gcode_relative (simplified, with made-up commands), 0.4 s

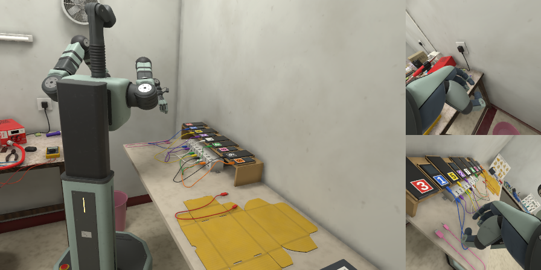R 490 -221 193, 6 -10 -99, -84 -54 1, 14, tips 14 21 91, 15 58 92, 5 36 62, -8 34 55. L 525 256 205, 50 0 -87, 0 -100 0, 11, tips 15 -23 90, 15 -56 92, 5 -37 62, -9 -34 55. Base. Camera -1136 -533 647, 94 3 -33, 6 -100 8

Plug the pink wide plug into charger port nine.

T1 G91 G1 X-3.4 Y3.4 Z-31.9 A0.0 B0.0 C0.0 S14.0
T2 G91 G1 X0.5 Y1.0 Z-0.5 A0.0 B0.0 C0.0 S11.4
M100 (base) 0.2 0.3 0.0
